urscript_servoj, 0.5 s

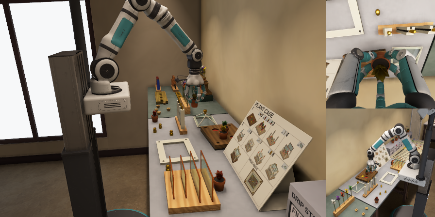R joints -15 26 112 1 42 -13, 532 133 1031, -1 1 -100, 89 46 -1, 41, tips 0 -28 146, 27 -8 146, 17 23 146, -17 22 146, -27 -9 146. Torso joints 790. Base. Camera 158 -1187 1430, 14 94 -31, 99 -16 -5
servoj([-0.2661, 0.4561, 1.9517, 0.0166, 0.7406, -0.2243])
rq_move(190)
set_thumb([0.000, -0.028, 0.146])
set_index([0.027, -0.008, 0.146])
set_middle([0.017, 0.023, 0.146])
set_ring([-0.017, 0.022, 0.146])
set_little([-0.027, -0.009, 0.146])
set_torso([0.790])
set_base([0.000, 0.000, 0.0000])

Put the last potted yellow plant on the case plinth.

servoj([-0.1707, 0.7798, 1.5895, 0.0126, 0.7724, -0.3431])
rq_move(214)
set_thumb([0.000, -0.012, 0.139])
set_index([0.005, -0.001, 0.135])
set_middle([0.003, 0.004, 0.134])
set_ring([-0.004, 0.006, 0.135])
set_little([-0.004, -0.001, 0.135])
